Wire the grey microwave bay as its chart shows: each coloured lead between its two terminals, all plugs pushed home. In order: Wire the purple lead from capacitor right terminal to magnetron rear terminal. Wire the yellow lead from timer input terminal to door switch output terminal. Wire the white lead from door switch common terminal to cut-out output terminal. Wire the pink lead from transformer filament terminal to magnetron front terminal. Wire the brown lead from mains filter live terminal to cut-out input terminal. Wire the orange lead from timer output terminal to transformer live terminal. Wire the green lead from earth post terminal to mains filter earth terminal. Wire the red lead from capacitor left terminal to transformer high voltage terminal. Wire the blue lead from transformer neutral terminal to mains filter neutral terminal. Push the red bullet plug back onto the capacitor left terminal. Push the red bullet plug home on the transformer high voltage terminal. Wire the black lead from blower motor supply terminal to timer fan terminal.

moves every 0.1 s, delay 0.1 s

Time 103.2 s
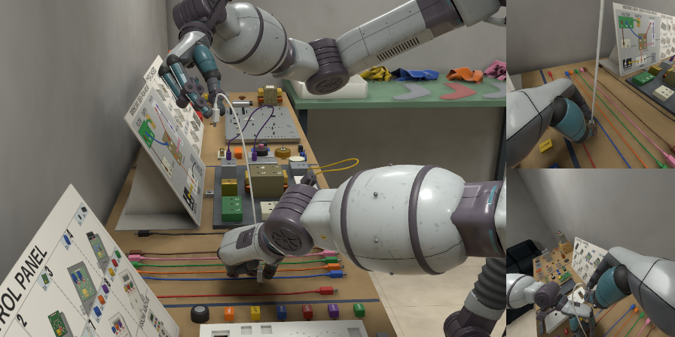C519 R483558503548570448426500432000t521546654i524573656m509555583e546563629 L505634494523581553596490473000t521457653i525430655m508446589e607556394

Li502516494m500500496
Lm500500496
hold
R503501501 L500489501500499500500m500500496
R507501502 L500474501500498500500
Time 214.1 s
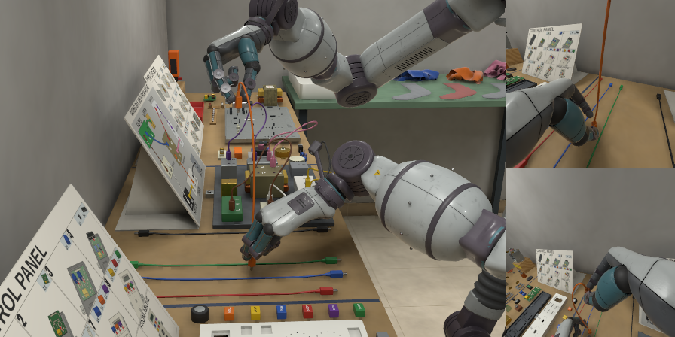C519 R493558529515571431402499478000t522544653i524572656m509555583e570578655 L504632509457585530569510572011t521464654i524419655m509446593e622600426

L498504502
L499502501
hold
hold
Lt500495500i500503500
Lt500494500i500505500
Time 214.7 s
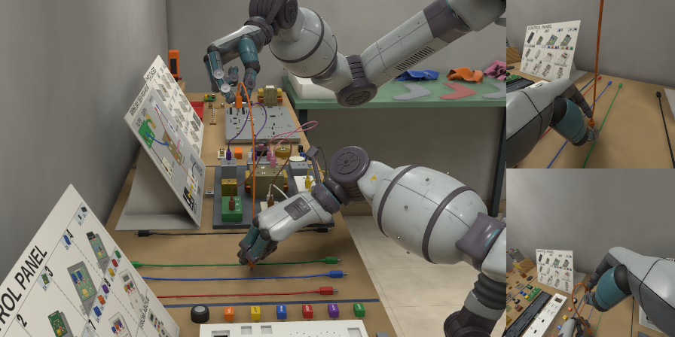C519 R493558529515571431402499478000t522544653i524572656m509555583e570578655 L503634509457585530569510572011t521464654i524419655m509446593e622601427

Lt500494499i500505500
Lt500494499i500505500
Lt500495500i501505500
Li501505500
Lt500501500i500502500
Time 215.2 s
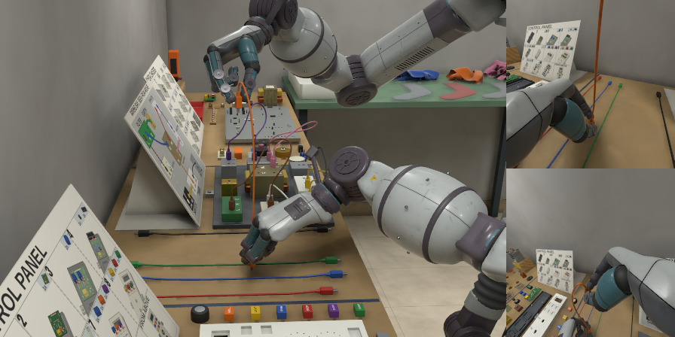C519 R493558529515571431402499478000t522544653i524572656m509555583e570578655 L503634509457585530569510572000t522456653i524426655m509446593e622601427

Lt501495498i501507498m500500498
Lt501488495i502512495m500501496
Lt502484494i503515494
Li502514495m500500496
Lt502485495i502515495m500500496
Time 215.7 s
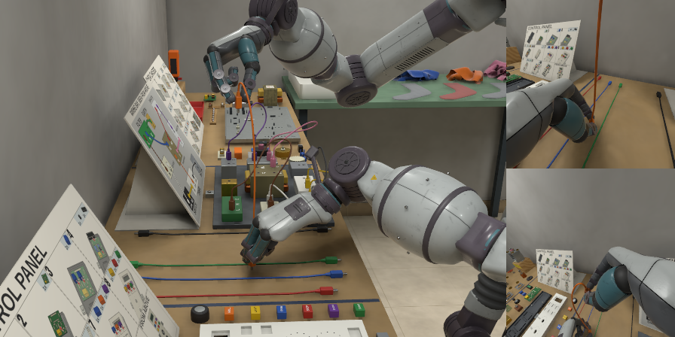C519 R493558529515571431402500478000t522544653i524572656m509555583e570578655 L503634509457585530569510572000t521455652i525428654m509447589e622601427

Lm500500496
Lm500500496
hold
R501501502 L500493501500501500500m500500496
R503503505 L500481503500503500500
